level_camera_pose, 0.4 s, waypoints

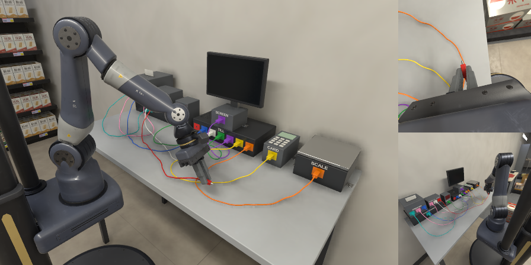R 20 474 640, 39 88 -25, -53 0 -85, 11. Base. Camera 551, 0 44 90, 100 0 0
R505618410539588475447500415011 B500500500

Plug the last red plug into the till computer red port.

R494614441546589496490500401000
